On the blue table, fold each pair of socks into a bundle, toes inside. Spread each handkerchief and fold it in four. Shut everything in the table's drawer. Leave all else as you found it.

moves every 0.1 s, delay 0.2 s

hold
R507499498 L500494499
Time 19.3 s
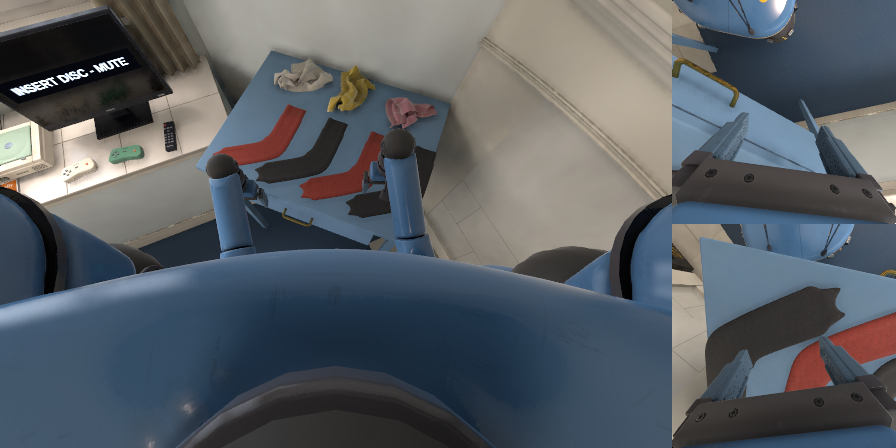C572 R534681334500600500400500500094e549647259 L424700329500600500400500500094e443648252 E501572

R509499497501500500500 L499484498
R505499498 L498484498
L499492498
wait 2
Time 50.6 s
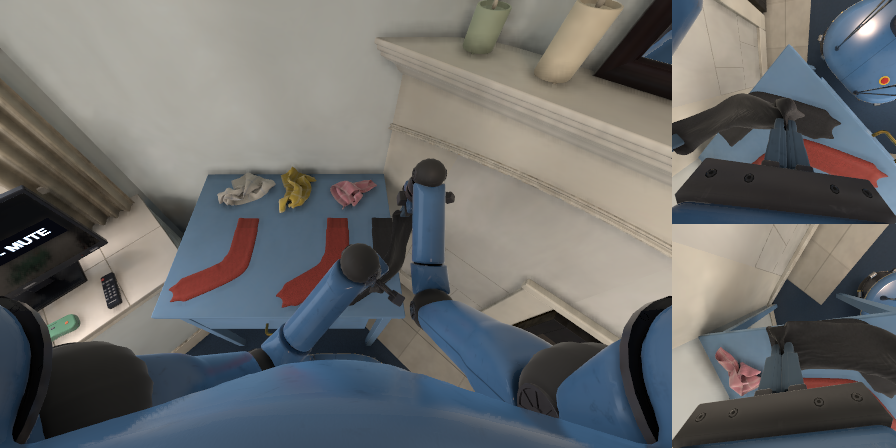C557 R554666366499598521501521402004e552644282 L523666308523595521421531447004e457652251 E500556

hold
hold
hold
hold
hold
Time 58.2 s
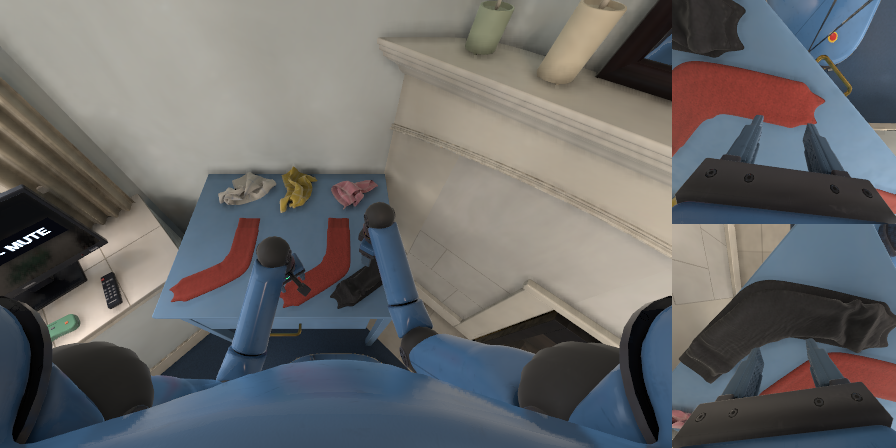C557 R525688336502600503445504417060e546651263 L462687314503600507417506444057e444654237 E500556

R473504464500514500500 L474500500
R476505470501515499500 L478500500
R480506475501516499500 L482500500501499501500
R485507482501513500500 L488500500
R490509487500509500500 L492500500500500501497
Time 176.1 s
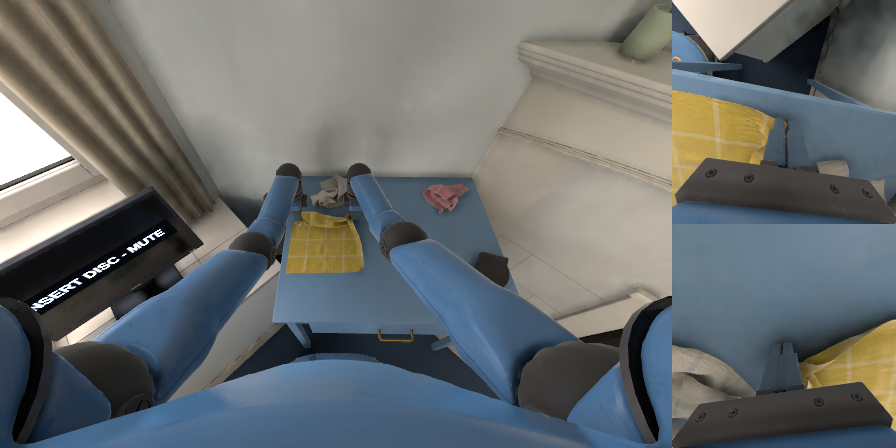C557 R516700384500600500500500400002e534617310 L461700384500600500500500600006e452623307 E500556

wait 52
R503501503502500500500 L498500503502500500500
R506502506505500500500 L497501506504500500500
R507502508507500501500 L496502507505500500500
R507502508507500500510 L496502508505500500510
R505501507505500500507 L497501507503500500503
R503500506504500500515 L498500506502499500511
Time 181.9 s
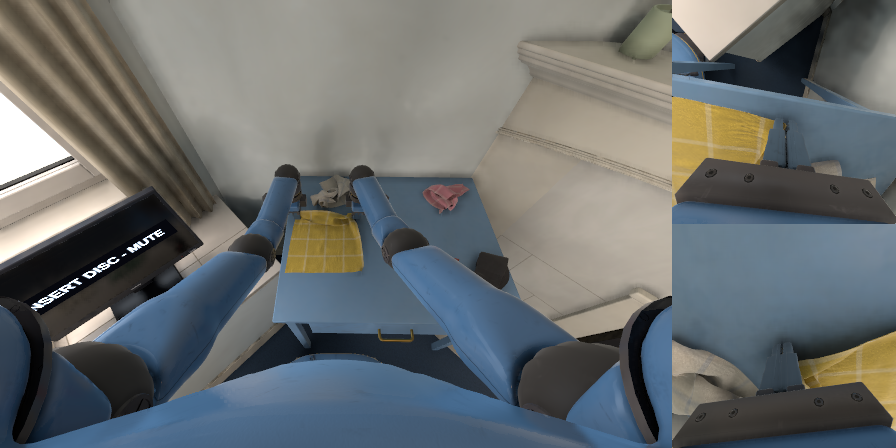C557 R518700387500600507500507400002e536621308 L459700387500600505500495600006e451624306 E500556

R502500506 L498500506502499500500
R501500505502500500521 L499500505502500500521
R500499504 L500499504
R500500504502500500528 L500499504501500500530
R500499505502500500500 L500499504502500500500
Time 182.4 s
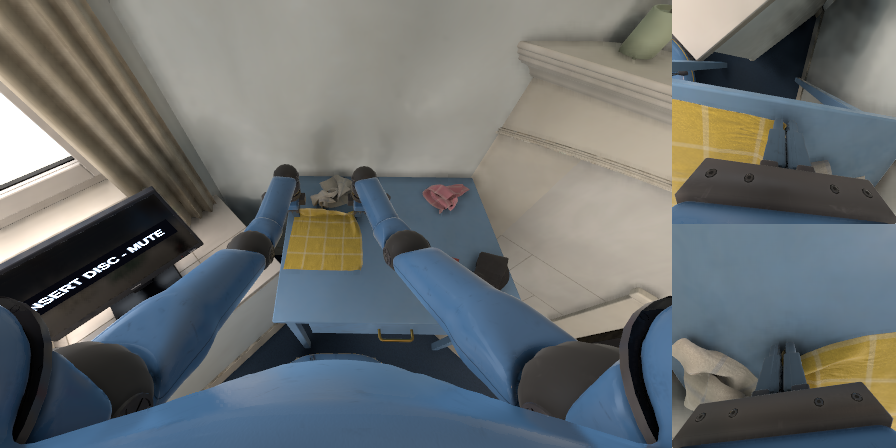C557 R519701390500599513500513401015e537622307 L458701390500600509499491600006e451623307 E500556

R500500504502500500506 L500500504502500500535
R500499505502500500500 L500499505
R500498505502500500500 L500497505501500500508
R500494504 L500494504
R500490502500500500500 L500490502
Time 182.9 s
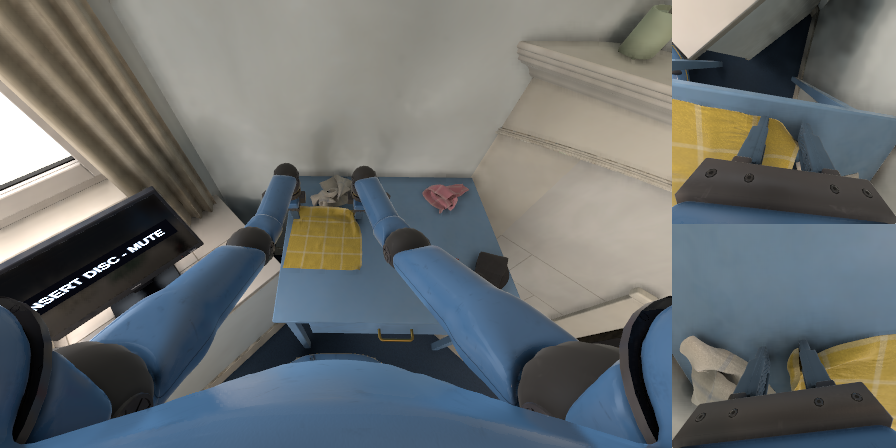C557 R519700393500599517500517401042e537621309 L458700393500599512499488599044e451621309 E500556

R500485500 L500485500
R500482499499500500503 L500482499
R500483499 L500483500
R500485500499500500500 L500486500
R500492500 L500492499
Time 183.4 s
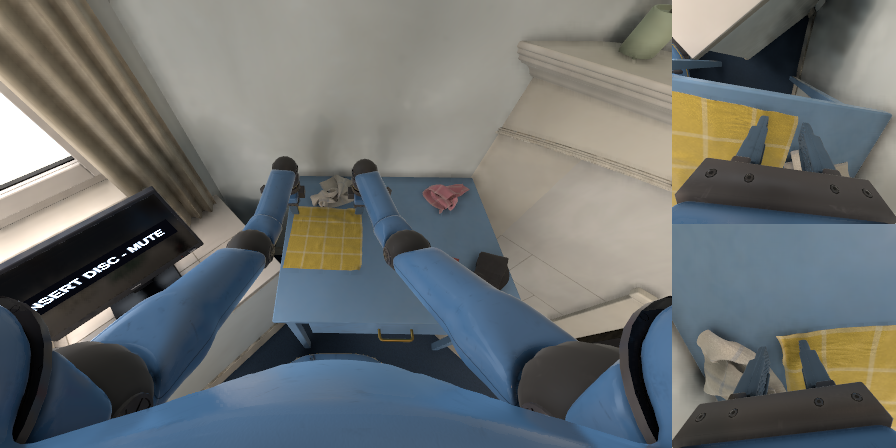C557 R519693394500599516500516401042e537622308 L458693394500599512499488599044e451623308 E500556

hold
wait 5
R500499500
hold
R500499499
hold
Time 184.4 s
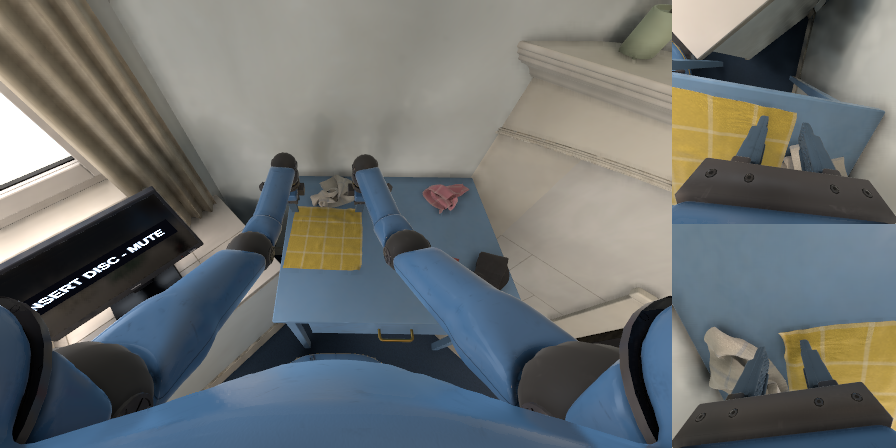C557 R519691394500599515500515401045e537622308 L458690393500599512499488599044e451623307 E500556

hold
hold
R499500497 L499500498 B502500500
R498500494 L498500494 B506499499
R497500491 L497500490 B509499498
R498500491 L498500490 B511499498
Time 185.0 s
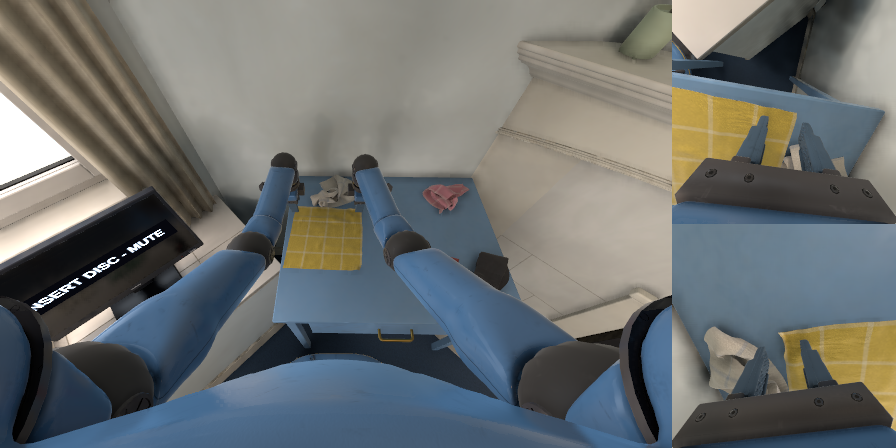C557 R519690393500599515500515401045e537623307 L458690393500599512499488599044e451624307 E500556

R498501491 L498501490 B511499498
R498500492500499500500 L497500491 B510499498
R498500494 L498500493500499500500 B506500499
R499499496
hold
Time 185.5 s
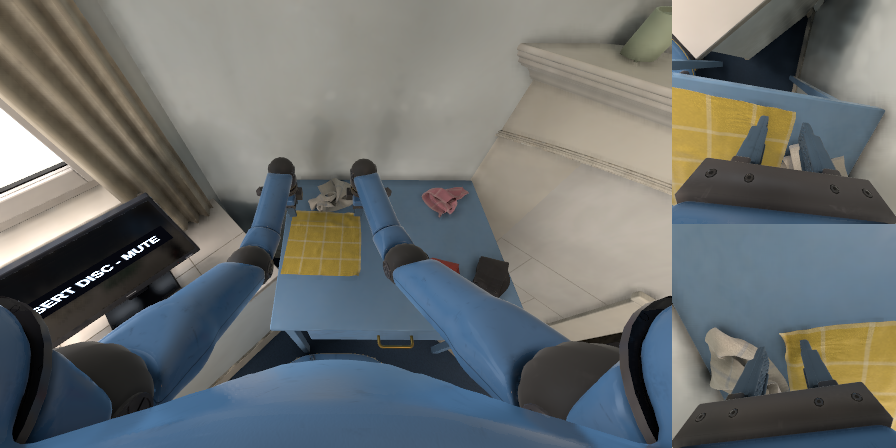C557 R518691388500599515501515401045e537628301 L457690387500599512499488599044e450630300 E500556

hold
R500499500
hold
L500500501
hold
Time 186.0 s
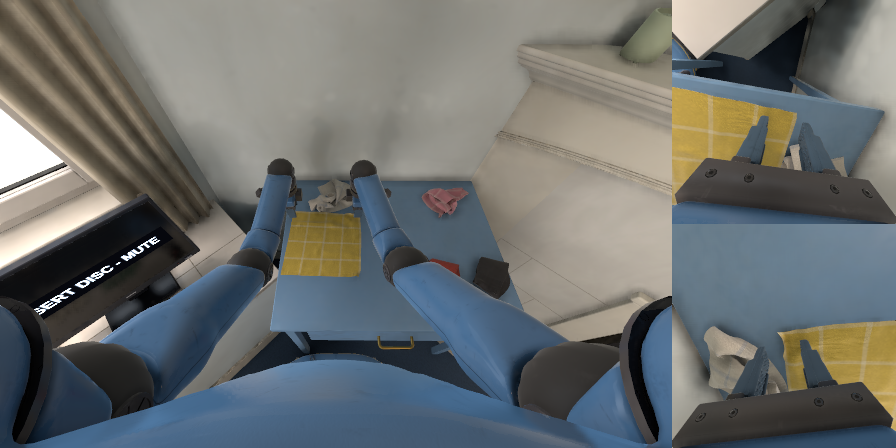C557 R518690388500599516501516401045e537629302 L457690387500599512499488599044e450630301 E500556

hold
hold
R500500499 L500500499
R500506500e500507500 L500506500e500507500
R500514500e500515500 L500514500e500515500
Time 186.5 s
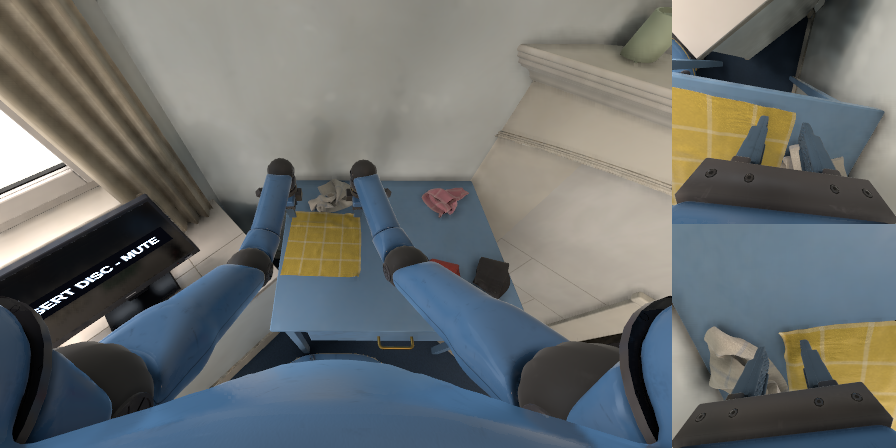C557 R517690388500599516501516401045e537628301 L457690387500599512499488599044e450630300 E500556

R500519500e500519500 L500519500e500519500
R500516500e500517500 L500516500e500517500
R500510500e500511500 L500510500e500511500
hold
hold
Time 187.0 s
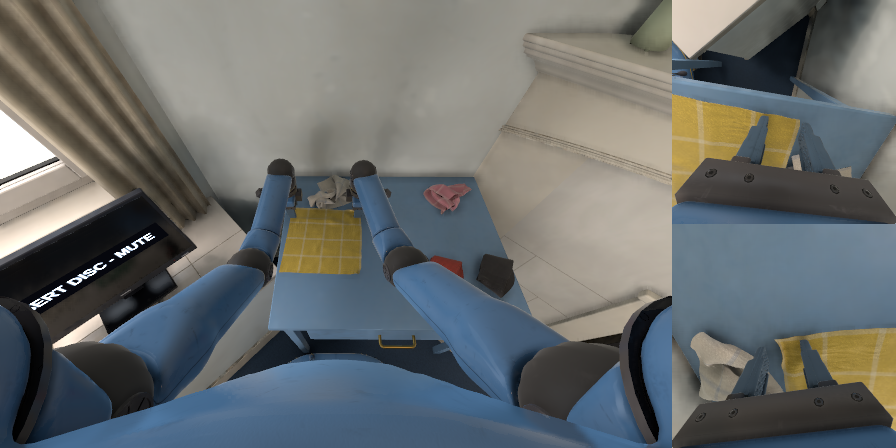C557 R517691388500599515501515401045e537628301 L457691387500599512499488599044e450630300 E500556

hold
hold
hold
R500502499496502500496 L502502503496502500497
R499504498491504500492 L504505506493504500500
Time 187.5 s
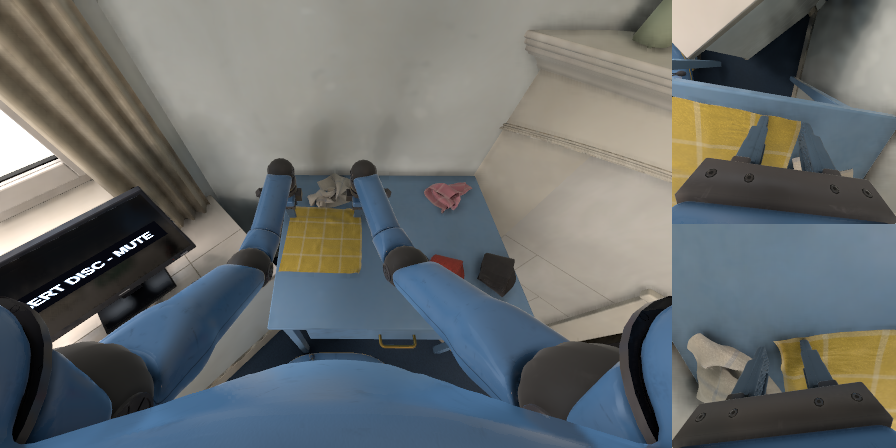C557 R517690388500599516501516401045e537628301 L457690387500599512499488599044e450630300 E500556

R499505499489504500500 L505505509492504501500
R499505499490504500500 L505505507493504501500
L503501504496502500500
L501499500499501500496
R500499498500500500500 L499498498500500500500
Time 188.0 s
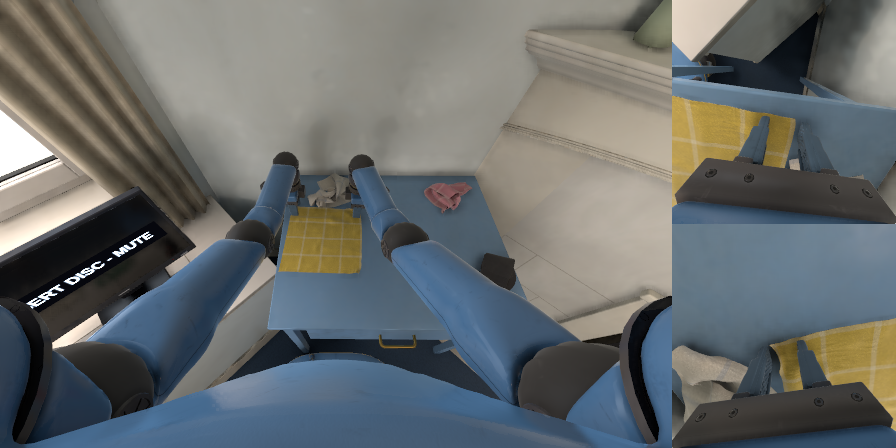C557 R517693387500600500495500400037e535618310 L459693390500600500505500600041e451618311 E500556

hold
L500500500
hold
hold
hold
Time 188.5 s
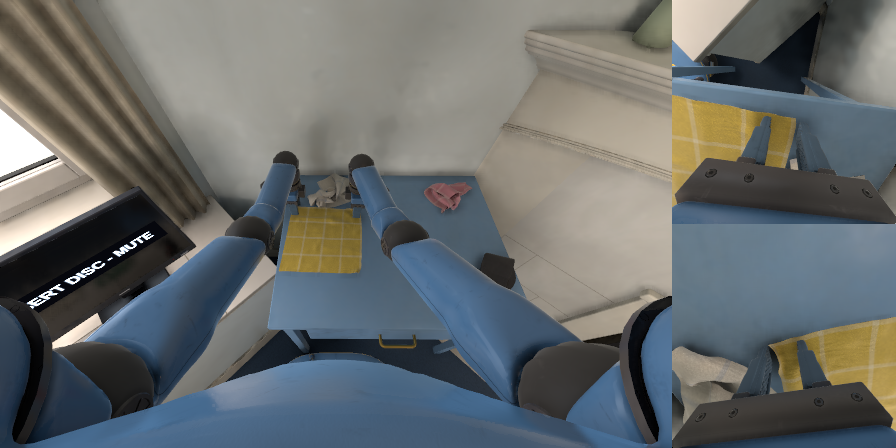C557 R517693387500600500495500400037e535617311 L459693390500600500505500600037e452616313 E500556

hold
hold
hold
R500501500 L500501500
R500502500 L500502500
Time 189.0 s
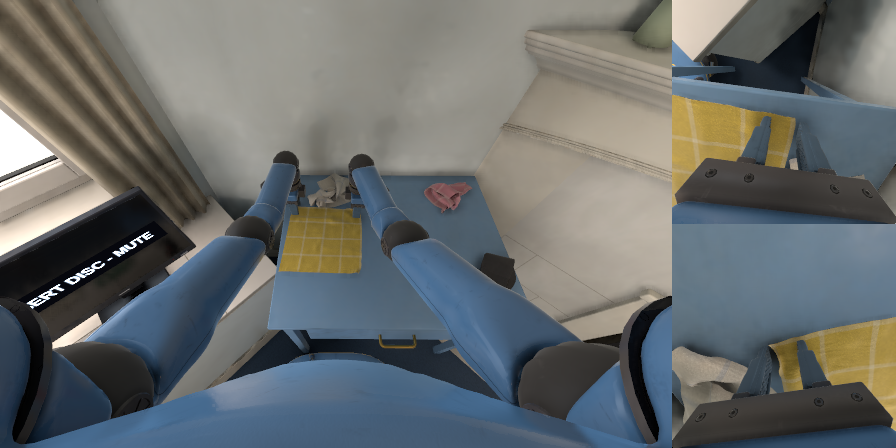C557 R517693387500600500495500400037e535617311 L459693390500600500505500600037e452616313 E500556

R500503499500500500494 L500502499500500500494
R500503498 L500502497
R500502496500500500488 L500502496500500500488
R500503495 L499502496
R500503496500500500494 L499502497500500500494
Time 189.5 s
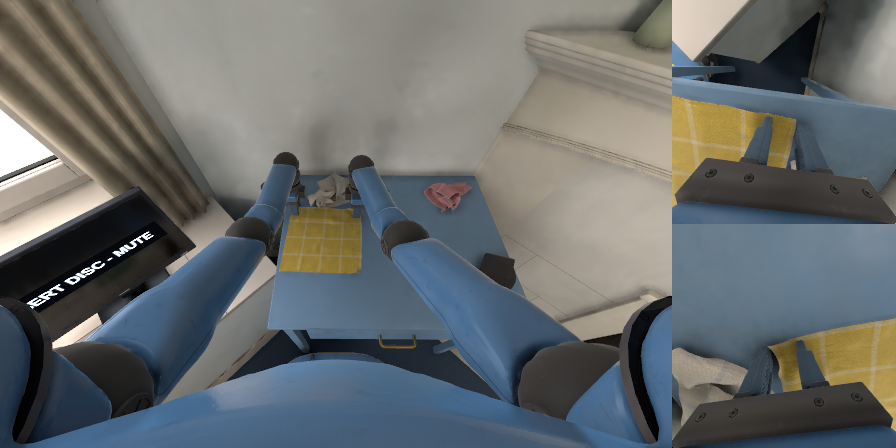C557 R517694387500600500495500400027e535617311 L459693390500600500505500600026e451617313 E500556

R500503496 L500502497
R500504496500500500494 L500502496500500500495
R500504495 L500502495
R500504495499500500494 L500502496500500500493
R500504495499500500494 L500502496500500500493
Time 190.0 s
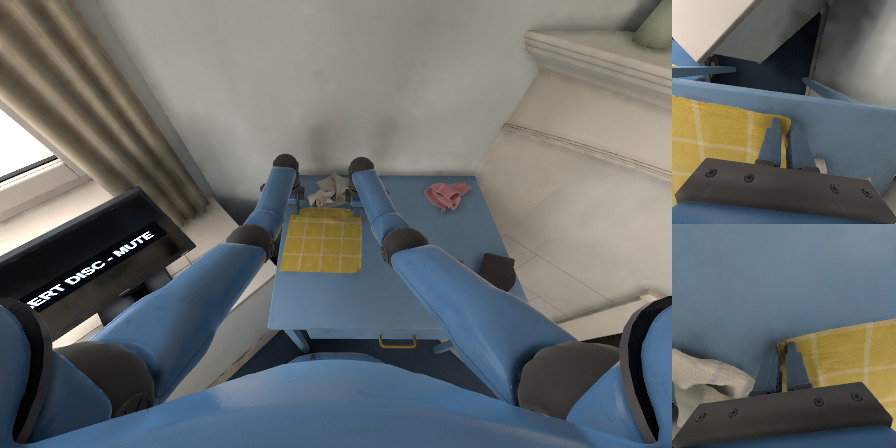C557 R517694385500600501495501400012e536620309 L459693388500600500505500600013e451620310 E500556

R500504497500500500495 L499503497
R500504497
hold
hold
hold
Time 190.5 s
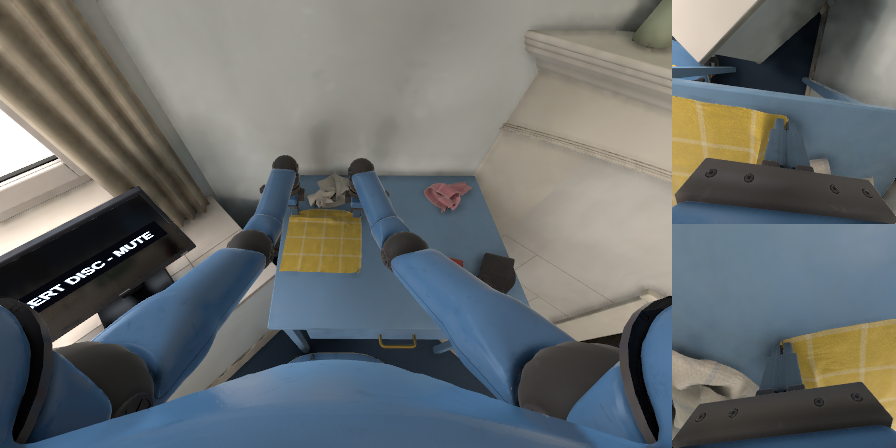C557 R517694384500600501495501400002e536622307 L458693387500600501505499600004e451623308 E500556

R500505498
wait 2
R500496495500500500500 L500494496501500499500
R499487492502500500500 L499485493502500499500
R499478491504500500500 L499479491503500500495
R499475488504500500500 L499476489504500500500
R500477486506500500500 L500477486507500499500
R499480484508500500500 L499479484509500499500
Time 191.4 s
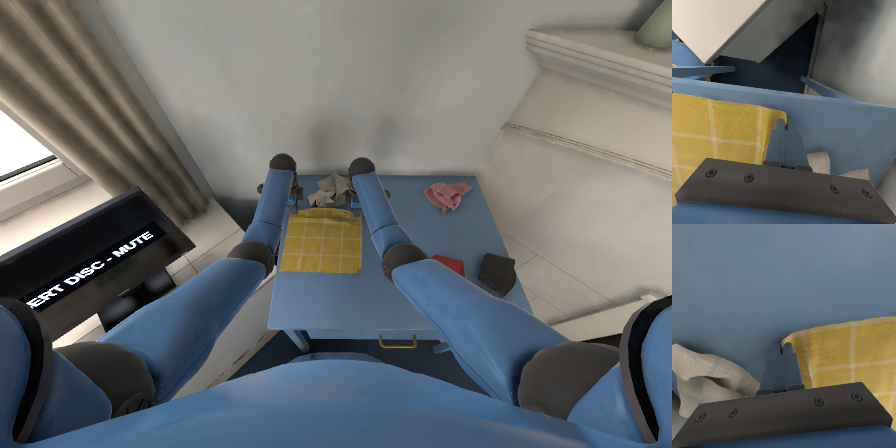C557 R517688381500600504495504400002e537628301 L458688384500600503505497600003e451628302 E500556

R499482482509500499500 L498482481509500500500
R499483481509500499500 L498483481508500500500
R499485482507500499500 L499485482507500499500
R499488486505500500500 L499488486505500500500
R500493493503500500500 L499494492503500500500
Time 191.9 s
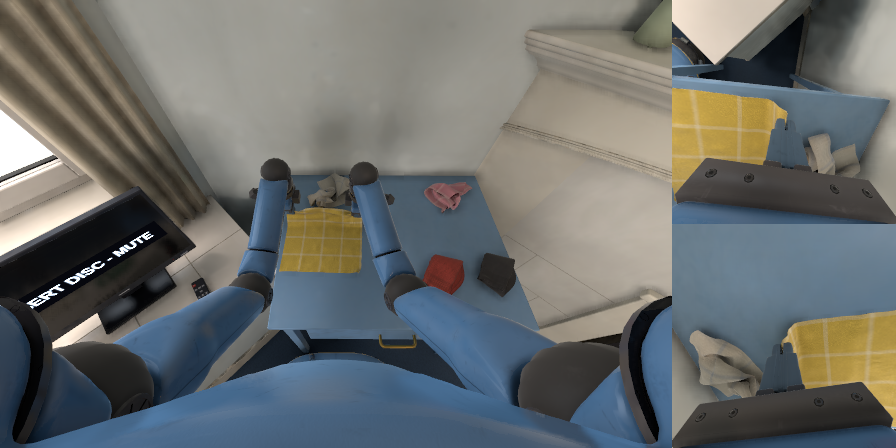C557 R516677372501598518495519402002e538640287 L458677375501598518505482598002e449640287 E500556

hold
hold
L500500501
hold
hold
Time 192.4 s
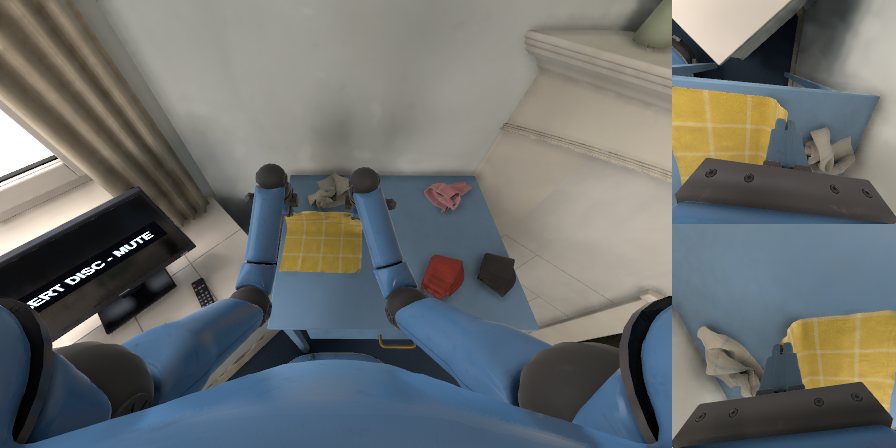C557 R516674368501597523495523403002e539642282 L457674371502597524505476597002e449643282 E500556

hold
hold
hold
hold
hold
R500498493503500500500 L500498493503500500500
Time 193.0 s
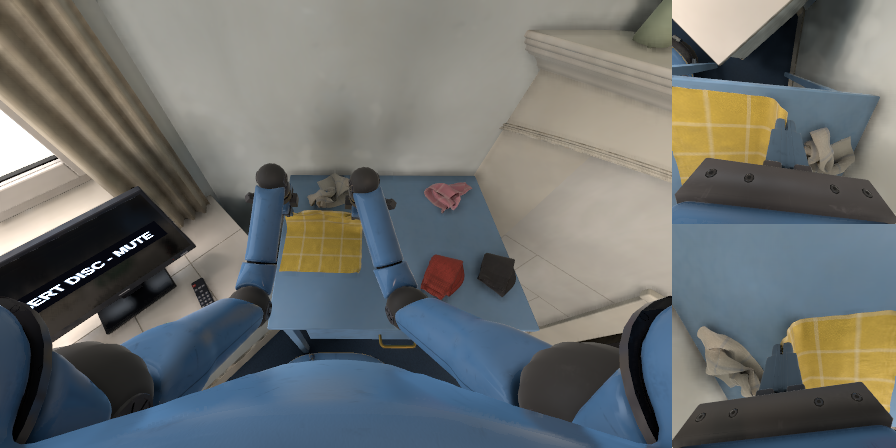C557 R516674368501597523495523403002e539642282 L457674371502597524505476597002e449643282 E500556

R499496486507500499500 L499496486507500500500
R499494481510500499500 L499494481509500500500
R499493478511500499500 L499494478510500500500
R498494478510500500500 L499495477511500499500
R499496479510500499500 L499497478510500499500
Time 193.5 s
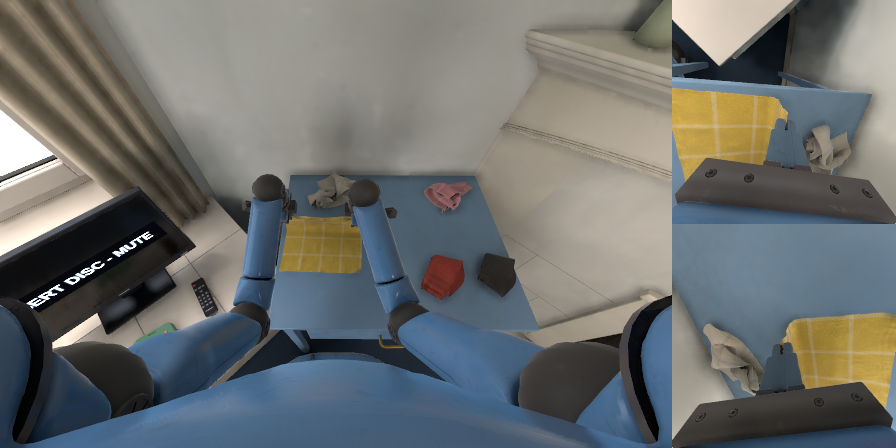C557 R516672362502594534495534406002e540646275 L457672365501594534505466594002e448647274 E500556

R499499480509500499500 L499499480509500500500
R499503481508500500500 L498502481508500500500
R499506481507500500500 L498506480507500499500
R499508481507500499500 L498508480507500499500
R499510481507500499500 L499510481507500500500
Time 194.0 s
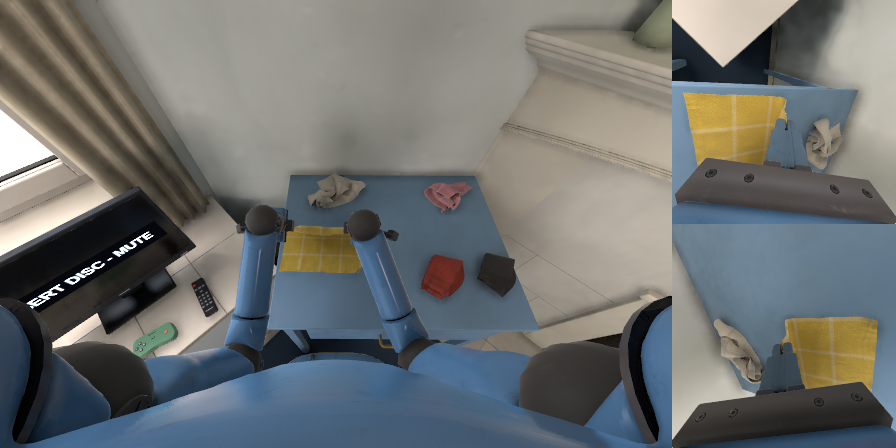C557 R515672351502587550495550413002e544652257 L456671354502587549504450587002e446653254 E500556

R499512482507500500500 L499512482507500500500
R499512483507500500500 L498513483507500500500
R499513483507499500500 L498513483507500500500
R499515484507499500500 L499514484507500499500
R499516484507500500500 L499516484507500499500
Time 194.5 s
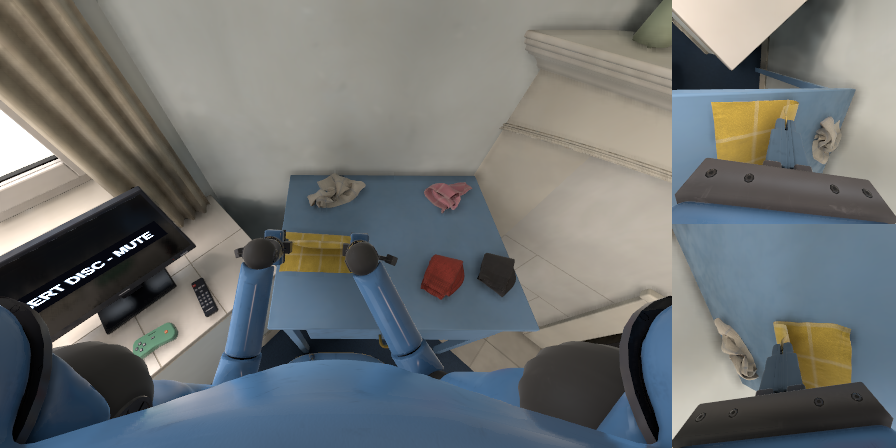C557 R515678341503579561496561421002e551654241 L455678344503580560504439580002e444654234 E500556

R499518485506500500500 L499518484507500500500
R499518486506500499500 L499519485506500500500
R499516488506500499500 L499517488505500500500
R500513491504500500500 L500513491504500499500
R500507495502500500500 L500507495503500500500
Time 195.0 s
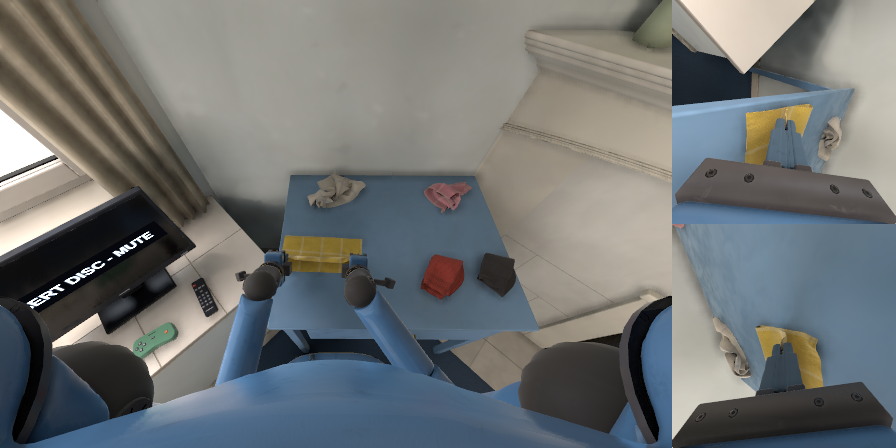C557 R514687333504571570497570429002e560653230 L455687335503572570504430572002e441651217 E500556

hold
L500500500500500500500
R500500500
hold
hold
R500501500 L499501498
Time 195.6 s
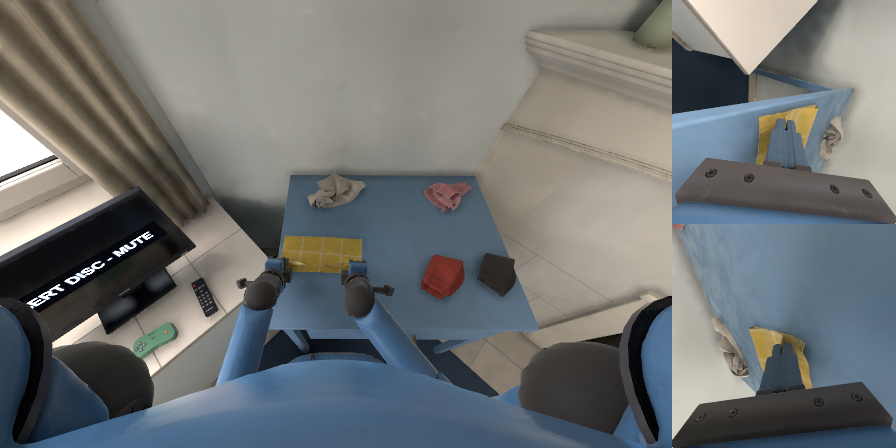C557 R514690331504569572497572431002e563653227 L455690333503569572504428569002e440650212 E500556

R500502499500500500510 L498502497499500499510
R500501499500501501507 L499501497499501499507
R500500499500500500514 L500499498500501500514
R500499499500500500500
R500498498500500500516 L500498499500500500511
R500497497 L500497497
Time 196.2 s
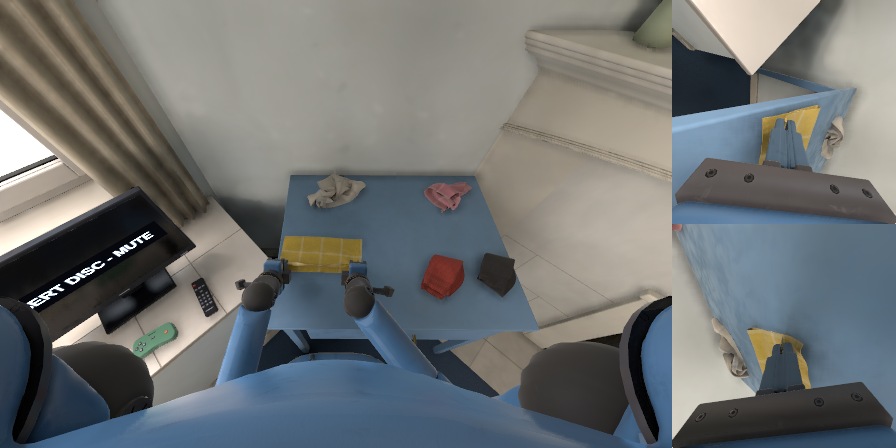C557 R514690331504570572496572431004e563653227 L455690332504570571504429570009e440650211 E500556

R500497494500500500503 L500497494500500500503
R500495489499500500500 L499495489499500500500
R499492484498500500504 L499492484498500500504
R499488483497500500500 L499489483497500500500
R499486485496500500504 L499486485496500501505
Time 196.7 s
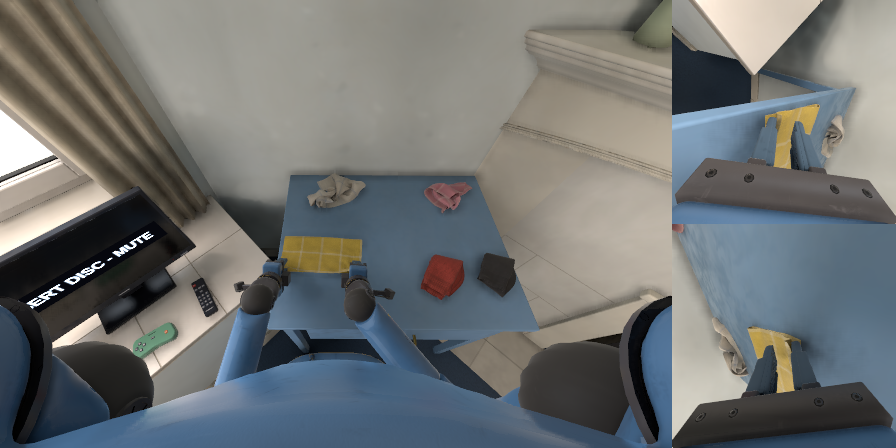C557 R514689327504570571496571430023e565652226 L454688329504570571504429570023e440649208 E500556

R499482491491500501500 L499482490491499501500
R500480495487500501505 L500479495487499501504
R500480498487500501500 L500479498487500500500
R499482498489500501500 L500483499489500500500
R500489498494500500500 L500490499493500500500
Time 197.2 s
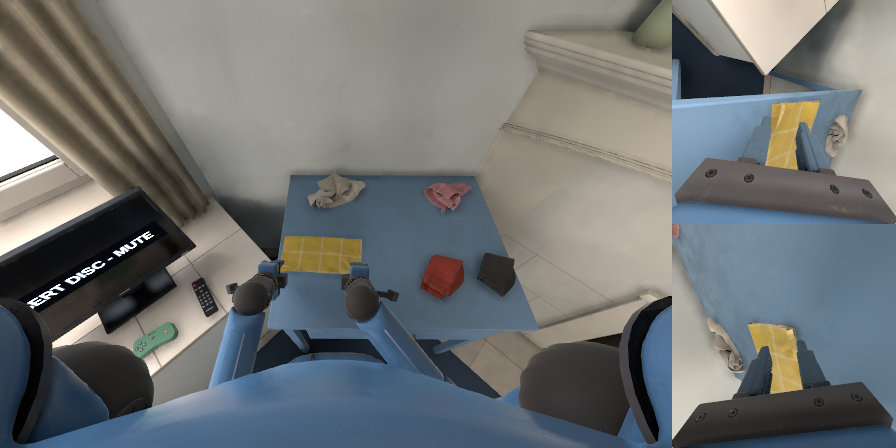C557 R514680321503579561496562421036e564652227 L454680323503579561504439579036e440649210 E500556

R500496499 L500496499
hold
R500500500500500500500
R501500500 L501500501
R505499501499502501500 L505500503499497500500
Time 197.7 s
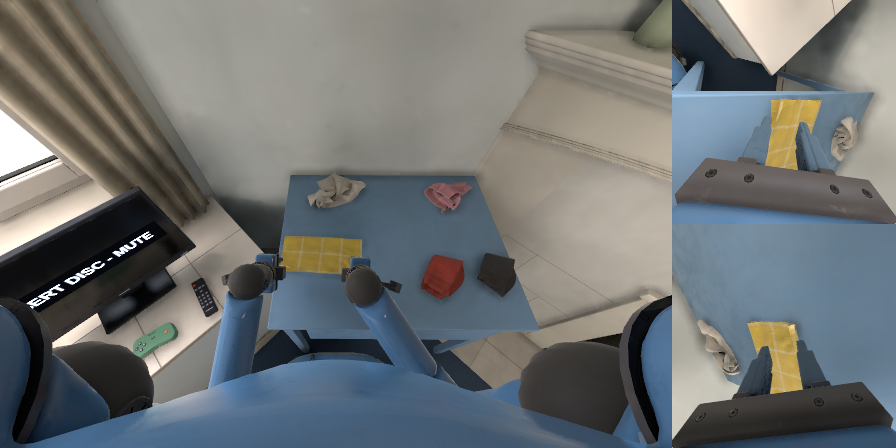C557 R514675320503585553496553416036e559653231 L454675322503585552504448585036e441651217 E500556

R509499501499505503500 L508500504498493499503
R512498501498506504500 L511500504498490497500
R513498501498507504500 L513500505497488497500
R515497501498508504500 L514500505496487497500
R516497501498508504500 L515500506496486497500
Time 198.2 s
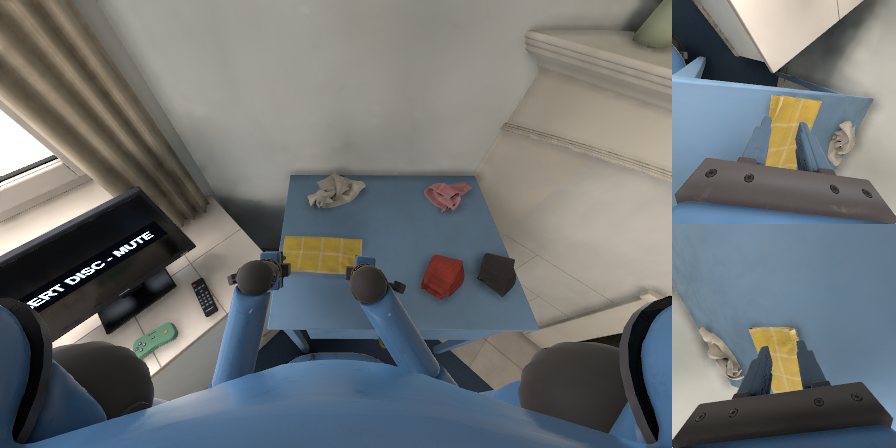C557 R517675320502586551489551415036e559653230 L457675323500586551495449586036e440652220 E500556

R517497502498508505500 L517500506496485497500
R518498501498509505500 L518500506496485496500
R519497501498509505500 L519500506496484496500
R519497501497509506500 L519500507495484496504
R520498502497510506500 L519500507495484496500
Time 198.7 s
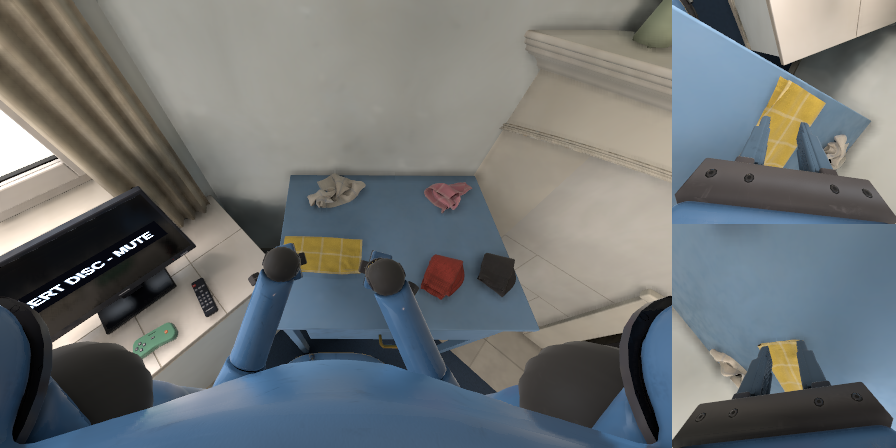C557 R526673321502588548471546416036e558653228 L466675326493590543468457585039e442654233 E500556

R520498502497510505500 L519500507495483496500
R520498501497510505500 L520500506495483496500
R520498502498509506500 L521500506495483496500
R519499502498509505500 L521500506496484496500
R520500502498509504500 L521500507496485496500
